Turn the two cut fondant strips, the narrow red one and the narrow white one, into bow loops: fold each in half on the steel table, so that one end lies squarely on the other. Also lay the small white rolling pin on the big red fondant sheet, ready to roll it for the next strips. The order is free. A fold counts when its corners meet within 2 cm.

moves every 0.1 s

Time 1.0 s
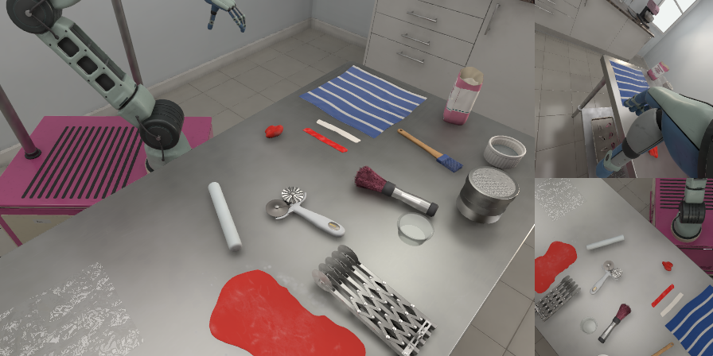C545 R475622541500600500600500499081t513490603i518589604m503590605r489590602l476588586e349599515

Rt500501500i500499500m500499500r500499500
R506502495500502500500t500509501i500491501m500491500r500491500l500493504
R516507486500505500500t500512501i500486501m500488500r500488500l500491504
R527512477500508500500t500514501i500487501m500488500r500489500l501491504
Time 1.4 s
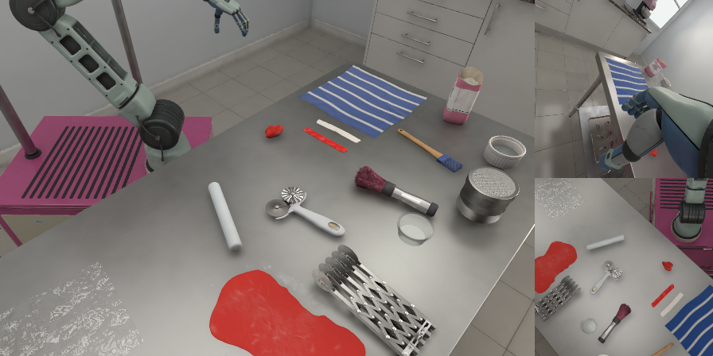C545 R480624537500600500600500494066t513500604i518577605m503580605r490580602l476580590e351598517

R534515472500509500500t500512500i500488500m500488500r500488500l501492503
R538517469500510500500t500512500i500489500m500488500r500488500l500487502
R539517467500511500500t500512500i500490500m500488500r500488500l500485501
R538516467499511499500t500511500i500488500m500488500r500488500l500489500
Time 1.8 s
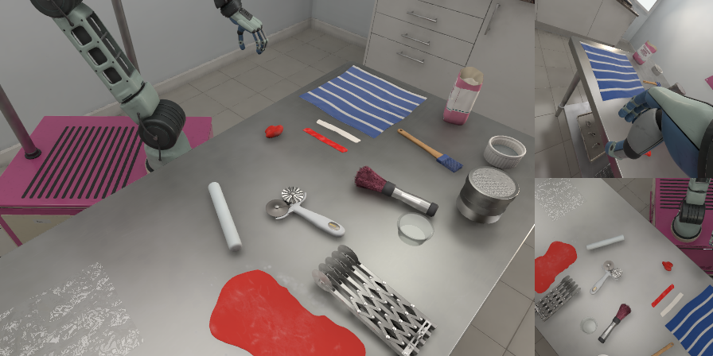C545 R497632523499600500598501478037t513514605i518564606m503565605r490565602l477564592e364590521

R538516468499511499500t500510500i500488500m500488500r500488500l500490500
R538517468500511500500t500509500i500493500m500495500r500495500l500496500
R538517468500511500500t500504500i500496500m500495500r500495500l500495500
R538516469500511499500t500500499m500499500
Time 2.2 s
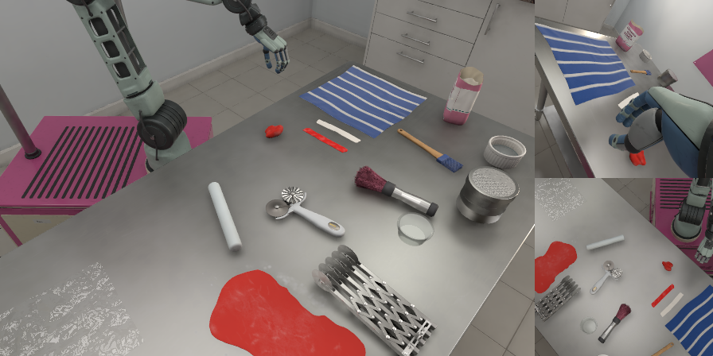C545 R514639508499600500592501462019t513523605i518554606m503556606r489556602l477557592e383583524

R538516469500511499500t500505498i500496498m500497499
R538517468499511499500t500500499i500499500m500499500
R538516468499511499500t500504499i500498499m500498499
R537516469500511500500t501509498i500496499m500497499
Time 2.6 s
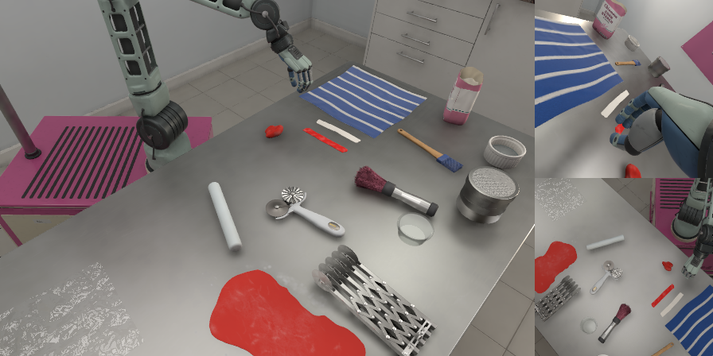C545 R531647494500600500585500447014t513526603i518551605m503554605r490554602l477556592e404579521

R538516468500511500500t501514497i500493498m500496499
R538517468500511500500t501510497
R537516469499511499500t499492502i500506501m500502501
R533514472499510499500t499489504
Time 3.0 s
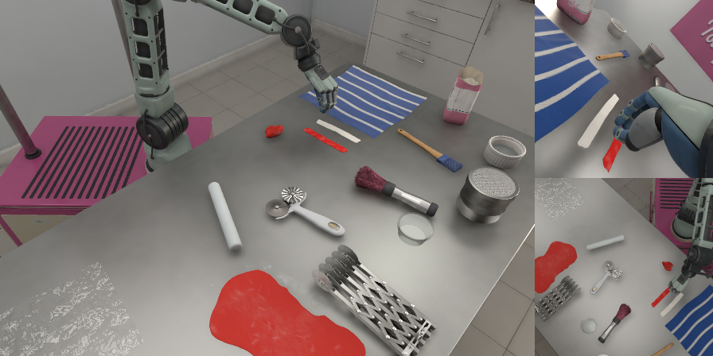C545 R548655480500600500574500433007t513531602i518550604m503552605r490554602l477556592e425578512

R525510479500507500500
R515506487500504500500t500496501
R506502495
hold
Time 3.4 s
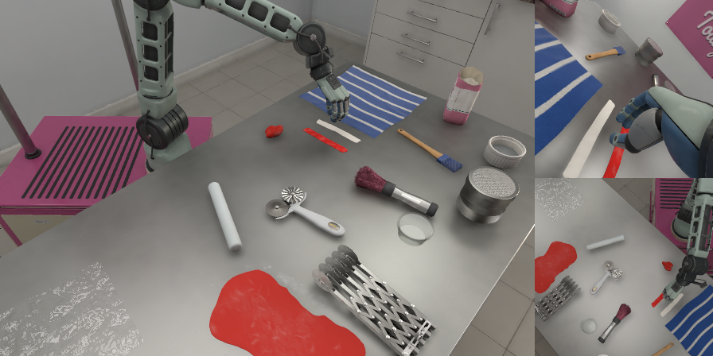C545 R554657475500600500571500429016t513525604i518554605m503553605r490554602l477556592e435579506

hold
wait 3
R498497501
hold
hold
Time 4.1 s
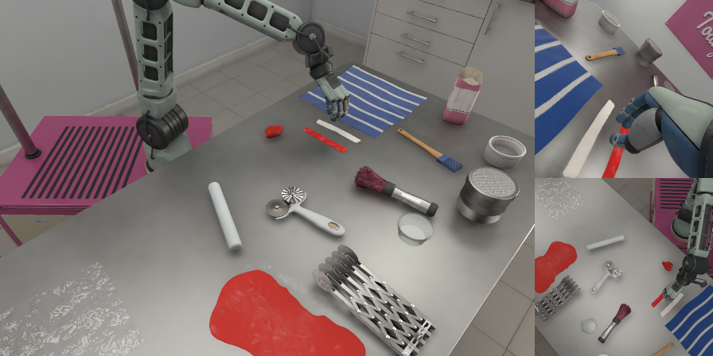C545 R554657475500600500571500430016t513525604i518554605m503553605r490554602l477556592e434579507

R500502501
R507518504
R513533506
R509531504
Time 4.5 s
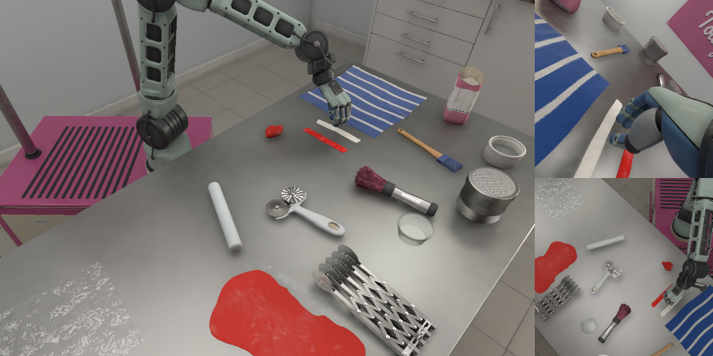C545 R557665477500600500571500430016t513525604i518554605m503553605r490554602l477556592e440580505

R503519502
R500510501
R499508501
hold
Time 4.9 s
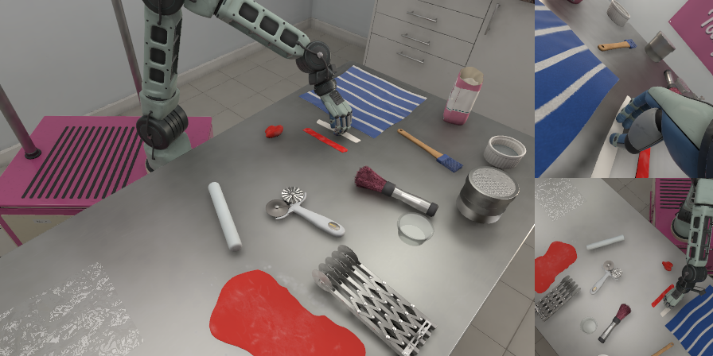C545 R558671477500600500571500430016t512525604i518554605m503553605r490554602l477556592e443581503

hold
hold
Rt500504500i500497500m500496500r500494500l500494500
hold
Rt500505500i500496500m500496500r500494500l500494500
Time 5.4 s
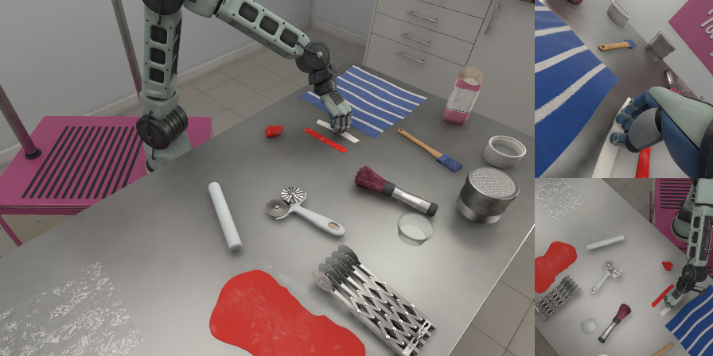C545 R558671477500600500571500430013t512526605i518552605m503550605r489549602l477551592e443581504

R499502500500501500500t500505500i500496500m500495500r500494500l500494500
Rt501506500i500496500r500494500l500494500
Rt501501499i500496500m500495500r500494500l501494499
Rt501501499i500496500m500495500r500494499l501494499
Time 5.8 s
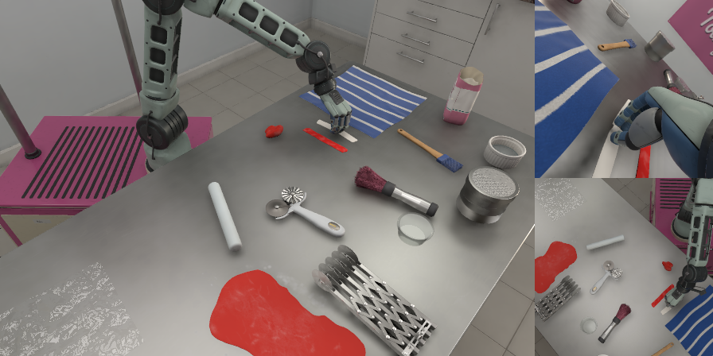C545 R558671477500600500570500429007t512527605i518547605m503545605r489542603l477543592e443581504

Ri500496500m500495500
Ri500496500m500495500
Ri500495500m500495500r500499500
Ri500495499
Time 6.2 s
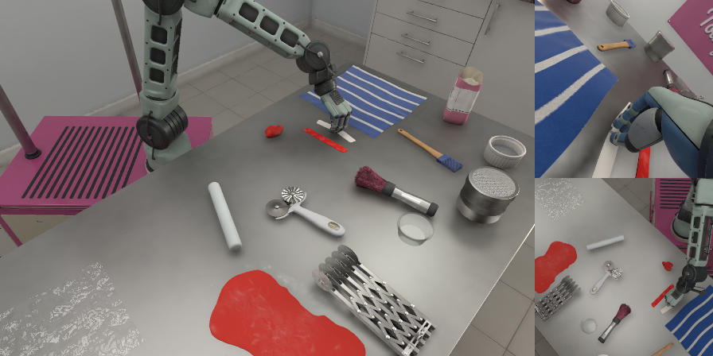C545 R558671477500600500570500429003t512526605i518543606m503541606r489539602l477540591e443581504

Ri500495499m500500499
Rt501506499i500498499m500499499
Rt501511498i499496499m500498499
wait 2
Ri500495498m501496499
Rt501510497
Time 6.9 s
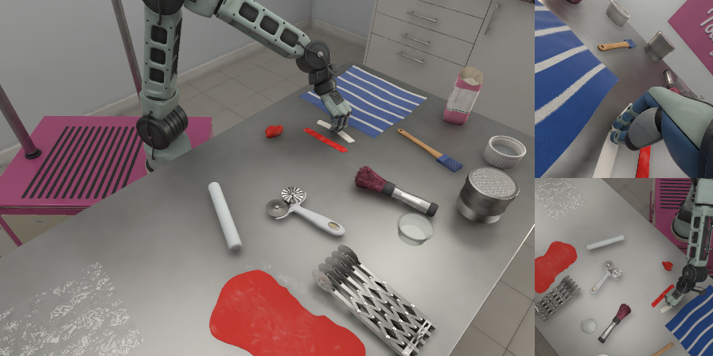C545 R558671477500600500570500429001t513528605i518542605m503541606r489538602l477540591e443581504

hold
hold
hold
hold
R498499501502500501500
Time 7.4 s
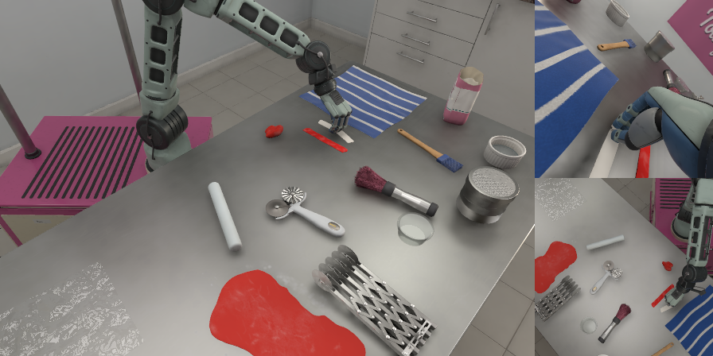C545 R558671477500600500570500429000t513530604i518542605m504540605r489538602l477540591e443581504

R498492500504500504500
R498484500507500508500
R498476502511500511500
R496473503513500512500
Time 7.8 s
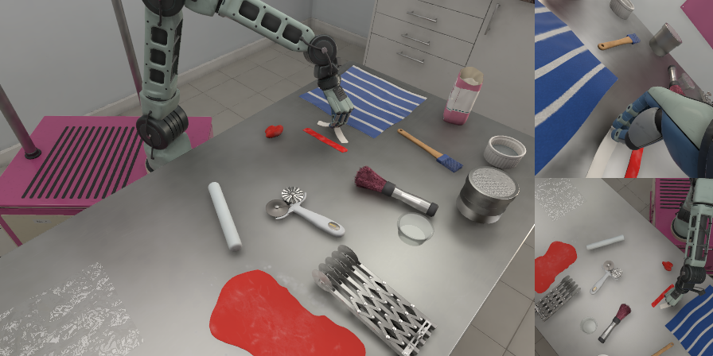C545 R557665477489599511569515430000t513531604i518542605m504540606r489538602l477540591e444581502

R495474504514500513500
R495477504514500514500
R496481504514500514500
R497485503513500513500
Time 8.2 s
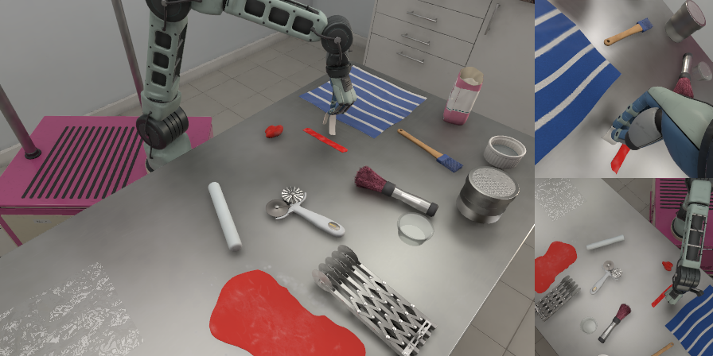C545 R555655480470590531564543436000t513531604i518542605m504540606r489538602l477540591e449583497

R499490501513500513500
R499494500510500510500
R499497500505500505500
hold
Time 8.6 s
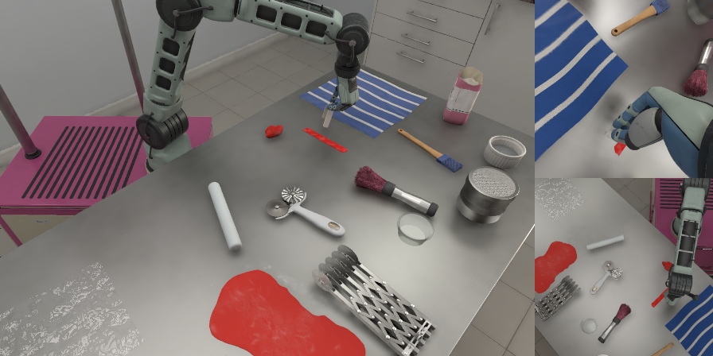C545 R554652480458580543556560443000t513531604i518542605m504540606r489538602l477540591e455586492

hold
hold
hold
hold
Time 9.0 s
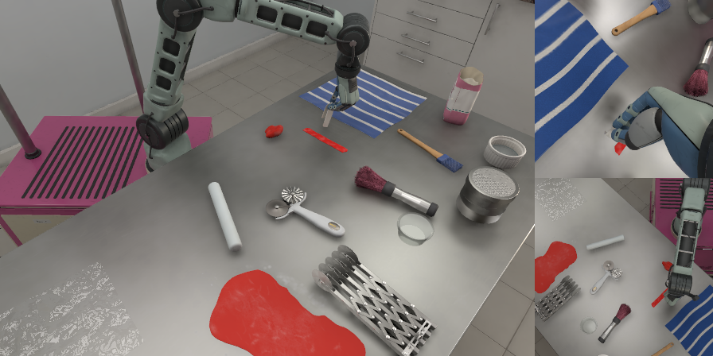C545 R555652480458580543556560443000t513531604i518542605m504540606r489538602l477540591e455586492

hold
hold
hold
hold
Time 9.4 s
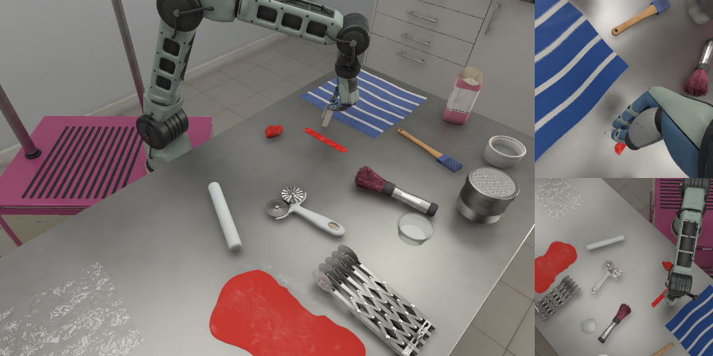C545 R555652480458580543556560443000t513531604i518542605m504540606r489538602l477540591e455586492

hold
hold
hold
hold
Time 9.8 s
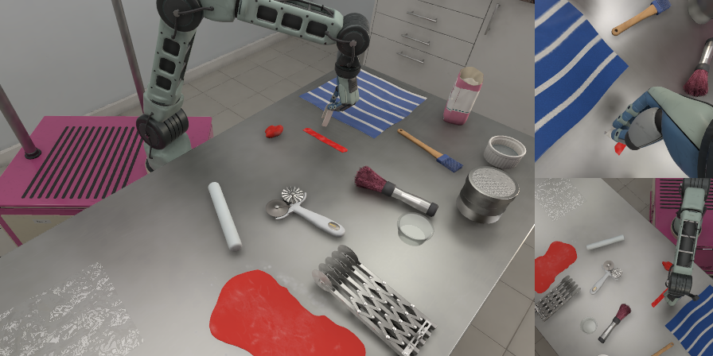C545 R555652480458580543556560443000t513531604i518542605m504540606r489538602l477540591e455586492

hold
hold
hold
hold
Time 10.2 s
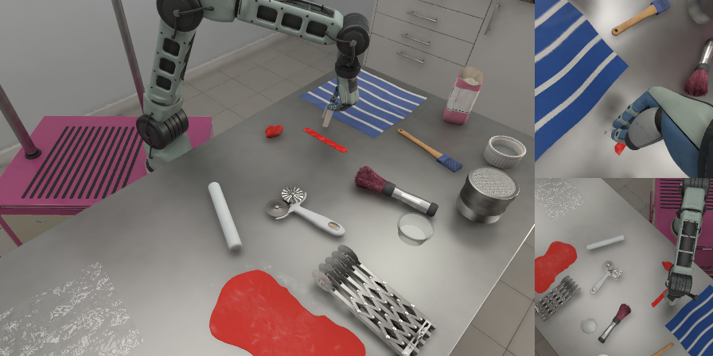C545 R555652480458580543556560443000t513531604i518542605m504540606r489538602l477540591e455586492

hold
hold
hold
R504501496506500506500
R509504491512500511500
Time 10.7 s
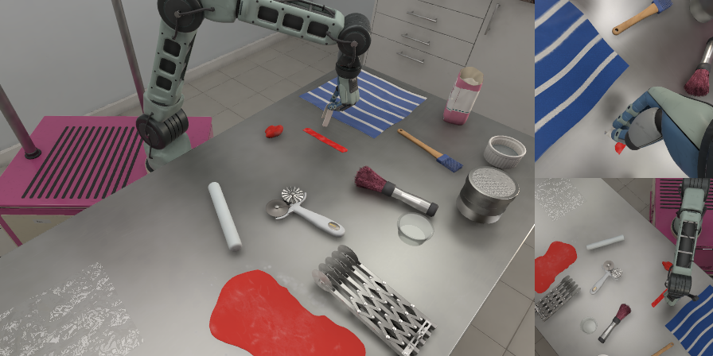C545 R555652480455577546554564446000t513531604i518542605m504540606r489538602l477540591e458587490

R513509487513500513500e537524469
R515510486512500513500
R518513483509500509500
R519515483505500504500
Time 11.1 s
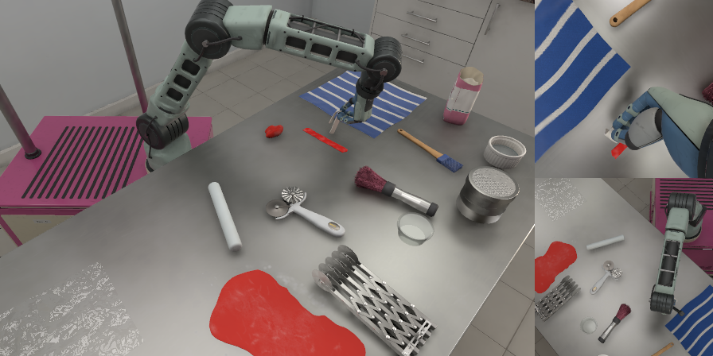C545 R562657473443559557541581458000t513531604i518542605m504539606r489538602l477540591e474598478

R517515484
R516517485
R514516487
R511514490
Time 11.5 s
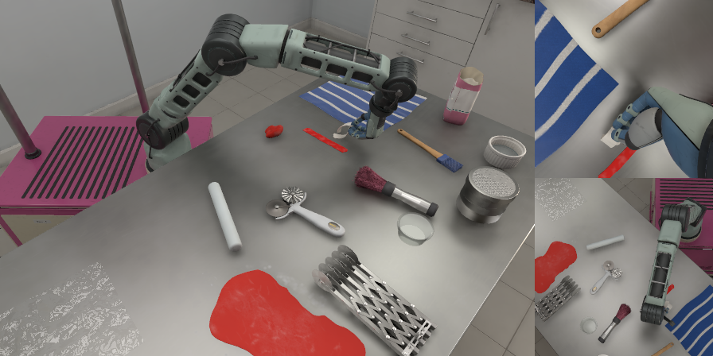C545 R569665467442557558540582460000t513531604i518542605m504539606r489538602l477540591e483606473

R508511492
R505507495
R503502498
hold
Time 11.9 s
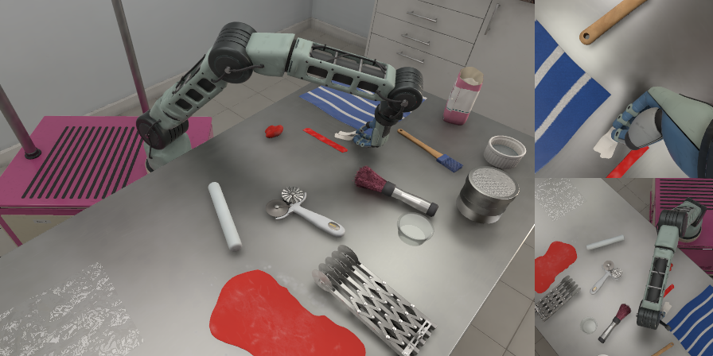C545 R573668464442557558540582459000t513531604i518542605m504539606r489538602l477540591e486609471

R499499501
hold
Rt500506498
R499497501t500504499i499499499m500501499r500504501l499503501
R499496501t500498500i500506500m500509500r500509501l499510501
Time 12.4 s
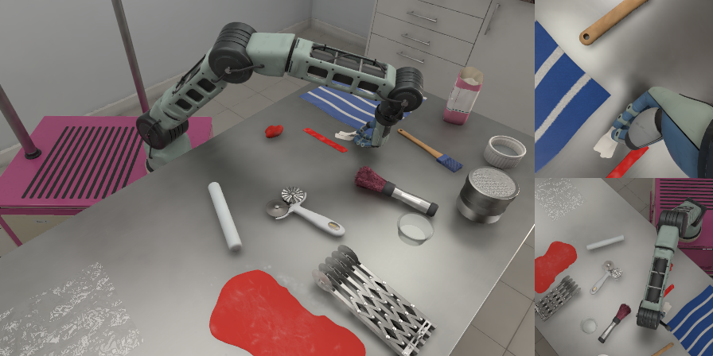C545 R572668464442557558540582459000t513531604i518543605m504541605r489541602l477542592e486609471

R500496500t500495500i500510500m500511500r500511500l500514500
R501495499t500493501i500511500m500510500
R503493497498500498500t500496501i500507500m500507500r500507499
R505489496495500495500r500505500l500503500
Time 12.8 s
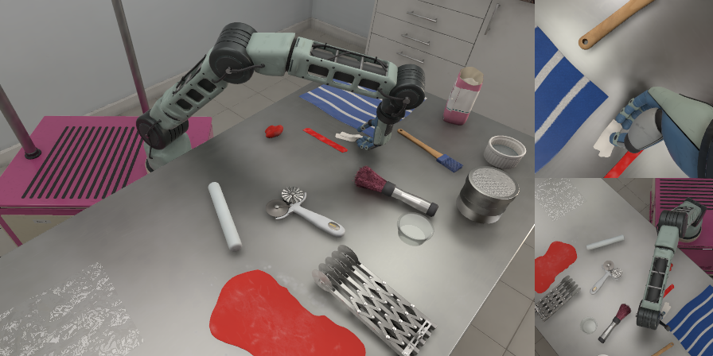C545 R574666462444560557542580458015t513525605i518554605m504553605r489551602l477555592e486610471

R504482496491500492500
R501479498489500489500
R490483501488500487500
R478492503487500488500
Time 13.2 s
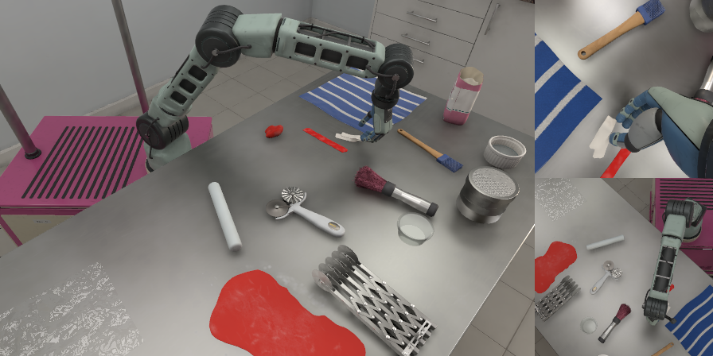C545 R572660461455577546554564446016t513525605i518554605m504554605r489554602l477556592e478601477

R473495504487501488500
R473496504488501488500
R473495505488501488500
R473496505488501489500
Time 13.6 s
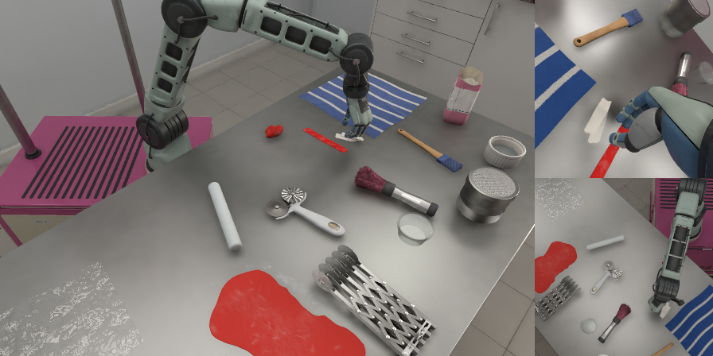C545 R561659463471591531563542435016t513525605i518554605m504554605r489554602l477556592e459588488

R473496504488501489500
R473496504488501489500
R474496505488501489500
R473496505487501488500
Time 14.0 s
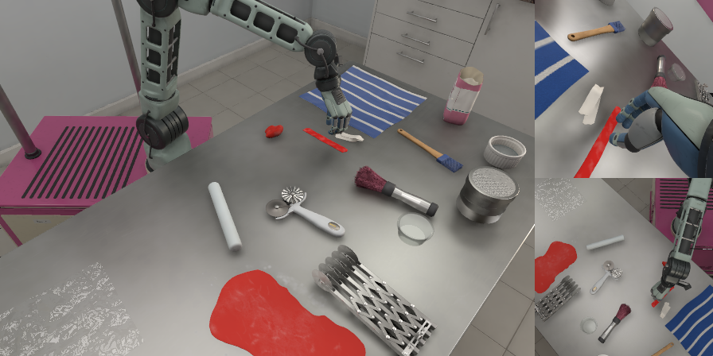C545 R551658463487598513567518428016t513525605i518554605m504554605r489554602l477556592e441581500

R473497504487501488500
R475497504489501489500
R484498503493500494500
hold
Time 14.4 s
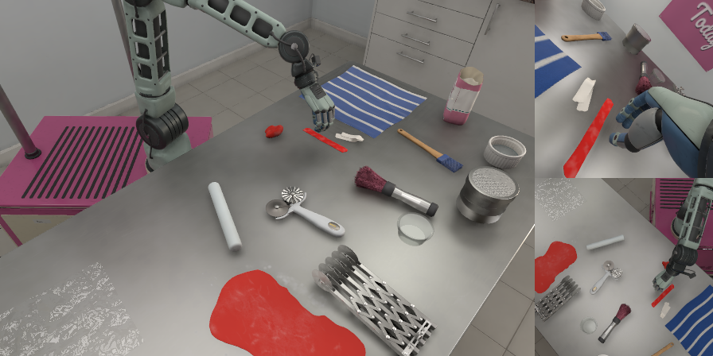C545 R543658464500600500568500426016t513525605i518554605m504554605r489554602l477556592e427578509

R499499500
hold
R501501501
R508516504500502500500
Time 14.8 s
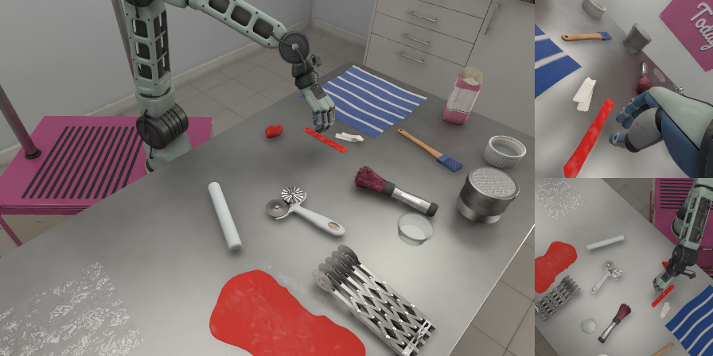C545 R544659464500600500567500426016t513525605i518554605m504554605r489554602l477556592e428578509

R515530506500503500500
R512527504
R504517502
R500511501
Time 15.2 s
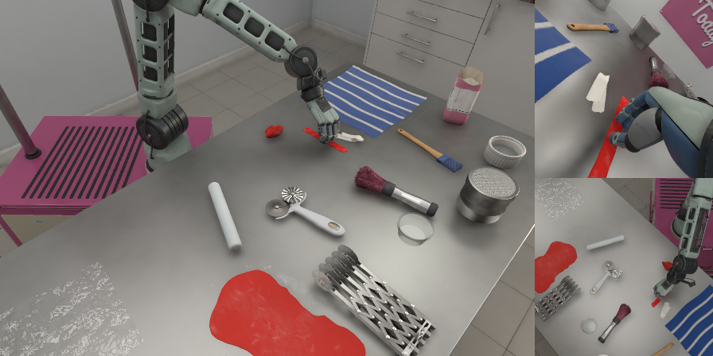C545 R548670466500600500566500424016t513525605i518554605m504554605r489554602l477556592e435579505

R499507501
R499503501
R499502500
Rt500499500
hold
Rt500505500i500497500m500496500r500496500l500496500
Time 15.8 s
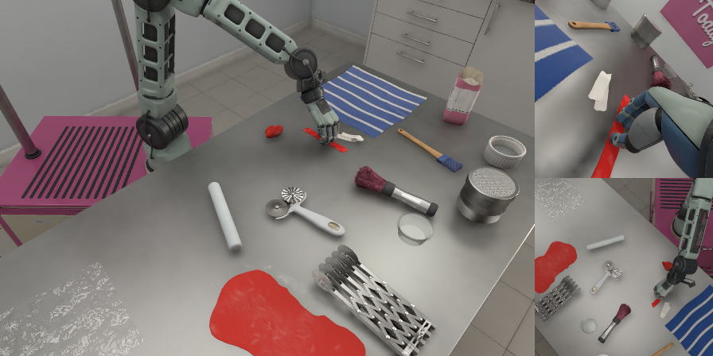C545 R548671466500600500566500425016t512525605i518554605m504553605r489554602l477556592e436579505

Ri500496500m500495500r500495500l500495500
Rt500506500i500496500m500495500r500495500l500495500
Rt501501499i500495500m500495500r500495500l500495500
Ri500496500m500495500r500495500l500495500
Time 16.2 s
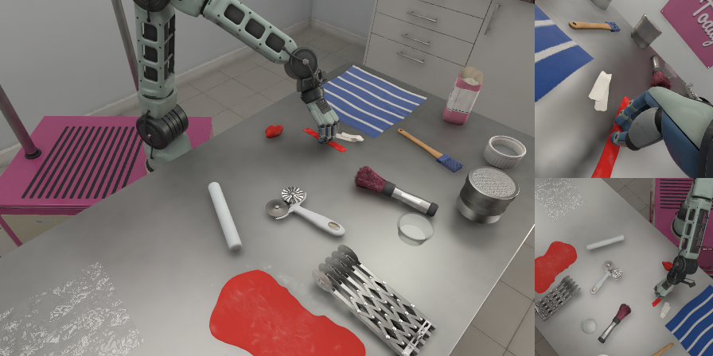C545 R548671466500600500566500425009t512526605i518549605m504547605r489547602l476549592e436579505

Ri500495500m500495500r500494500l500495500
Ri500495500m500495500r500494500l501495500
Rt500501500i500495500m500495500r500494500l501495500
Ri500495499m500495500l500495500
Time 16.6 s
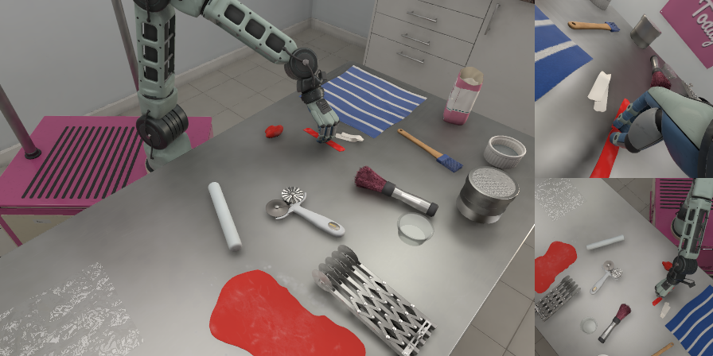C545 R548671466500600500566500425004t513526605i518543606m503542606r489540603l477543592e436579505

Ri500495499m500495500
Rt500505499i500498499m500499499l500498500
Rt501510498i499497499m500499499
Ri499497499
hold
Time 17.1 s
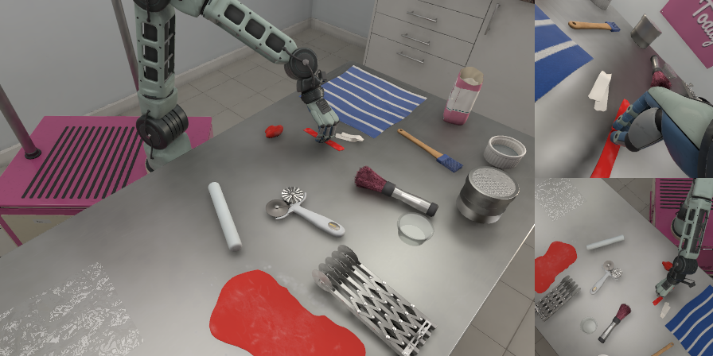C545 R548671466500600500566500425000t513527605i517540605m503541605r489538602l477540592e436579505

Rt501509498m500497499
Ri500497499
Rt501510498i500496499
hold
Rt501510497m501497499
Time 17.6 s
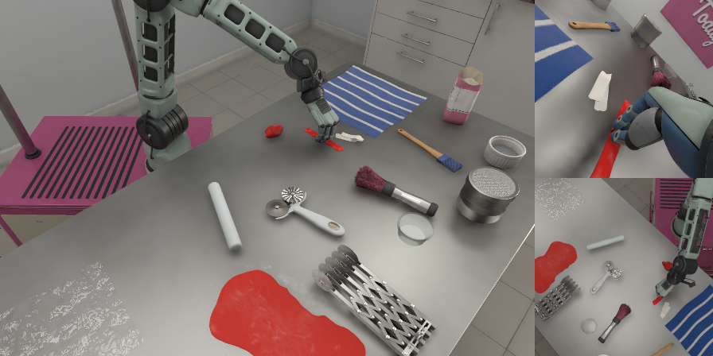C545 R548671466500600500566500425000t513528605i518540605m503540606r489538602l477540592e436579505

hold
R499501500500501500500
R499495500503501502500
R499488500506500505500
R497480500510500508500m500496498
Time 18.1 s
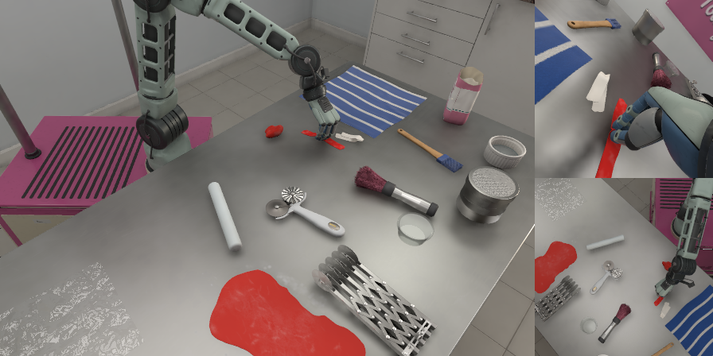C545 R548668466494600506565509424000t513528605i518540605m504541606r489538602l477540592e436579504

R496474502513500511500
R496473504514500512500
R496476505514500512500
R496480504515500512500
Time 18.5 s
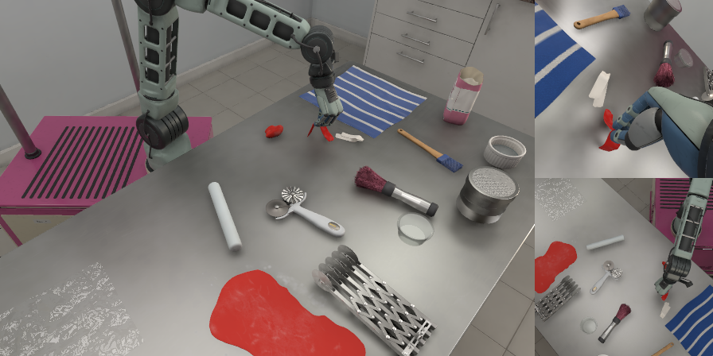C545 R545657468477593527561536429000t513529605i518540605m503540606r489538602l477540592e439580501

R496483503515500512500e515505482
R497488501514500513500
R499491500513500512500
R500495500509500507500
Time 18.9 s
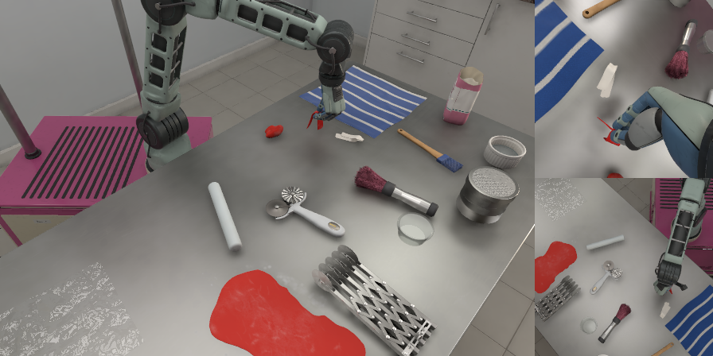C545 R544652469461580545552559439000t513529605i518540605m503540606r489538602l477540592e447583493

hold
hold
hold
hold
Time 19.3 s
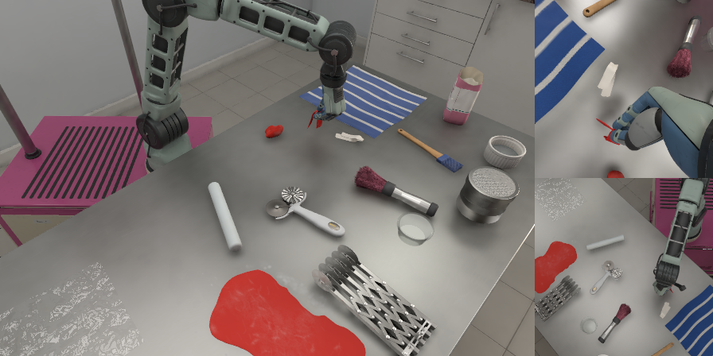C545 R544652469461580546552560440000t513529605i518540605m503540606r489538602l477540592e448583492

R499499501
hold
hold
hold
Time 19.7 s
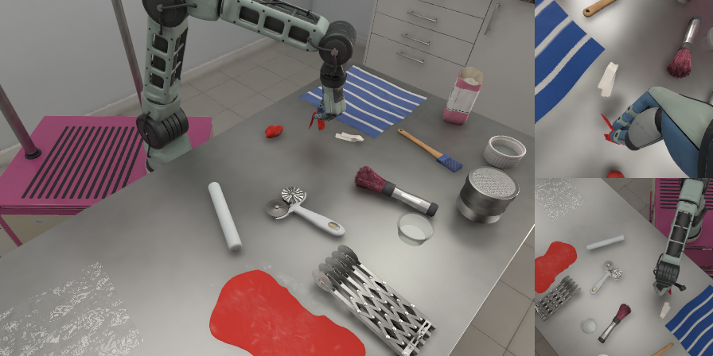C545 R544652469461580546552560440000t513529605i518540605m503540606r489538602l477540592e448583492

hold
hold
hold
hold
